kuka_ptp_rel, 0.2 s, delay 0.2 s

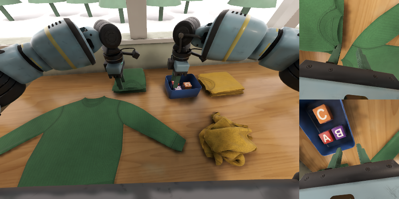R joints 134 24 -98 79 -79 89 -35, 592 -132 111, 0 0 -100, -100 1 0, 41. L joints 126 24 -87 79 92 -95 -34, 593 124 106, 1 0 -100, -100 -1 -1, 42. Torso joints 328. Base. Head -1 50. Camera 217 -3 424, 65 -1 -76, -2 -100 0

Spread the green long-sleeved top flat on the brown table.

R: PTP_REL {A1 0.06, A2 0.23, A3 0.03, A4 0.35, A5 0.00, A6 -0.03, A7 0.12}
L: PTP_REL {A1 0.07, A2 -0.01, A3 0.01, A4 0.21, A5 0.01, A6 -0.05, A7 0.22}
SET_base({forward -16.0, left 33.0, turn_left 0.82})
